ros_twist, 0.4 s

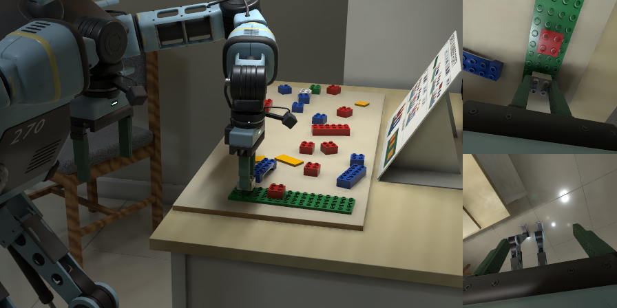R 393 -180 972, 0 0 -100, 0 -100 0, 110. L 498 161 830, -1 0 -100, 18 -98 -1, 30. Base. Camera 1089 -1126 1436, -41 84 -36, 90 44 0

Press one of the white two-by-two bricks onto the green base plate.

right_twist: {linear: {x: 0.000, y: 0.000, z: 0.000}, angular: {x: 0.00, y: 0.00, z: 0.00}}
right_gripper: {position: 0.110}
left_twist: {linear: {x: 0.000, y: 0.000, z: -0.009}, angular: {x: 0.00, y: 0.00, z: -0.02}}
left_gripper: {position: 0.000}
cmd_vel: {linear: {x: 0.000, y: 0.000}, angular: {z: 0.000}}
